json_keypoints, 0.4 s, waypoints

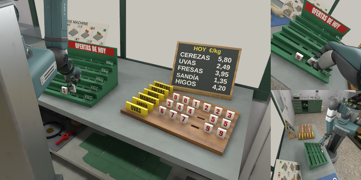R 433 -40 86, 13 20 -97, 89 -45 3, 0, tips 16 37 124, 16 58 126, 7 44 67. Base. Camera -441 -326 567, 87 -1 -49, 0 -100 2
{"arm": {"points": [417.8, -62.9, 202.4, 424.2, -35.0, 85.5, 442.1, -44.0, 86.0], "thumb": [15.5, 37.4, 124.3], "index": [16.4, 58.2, 125.6], "middle": [6.7, 43.7, 66.7]}, "base": [0.0, 0.0, 0.000]}

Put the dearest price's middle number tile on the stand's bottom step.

{"arm": {"points": [427.8, -66.3, 196.7, 426.6, -35.1, 80.4, 444.3, -44.4, 79.4], "thumb": [16.2, 41.8, 122.5], "index": [17.0, 52.5, 123.4], "middle": [6.6, 43.6, 66.6]}, "base": [-0.1, 0.0, 0.000]}
